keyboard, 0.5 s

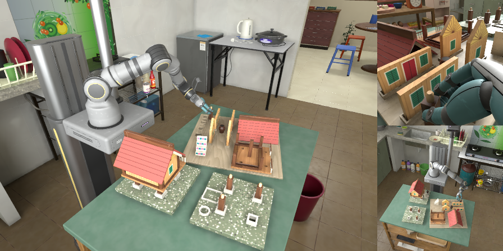R 109 579 1097, 72 68 10, 13 0 -99, 12, tips 12 26 106, 18 51 106, 3 51 106. Base. Camera 641, 0 52 85, 100 1 0

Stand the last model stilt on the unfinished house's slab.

> r28 s2 x12 thumb 0 2 -1
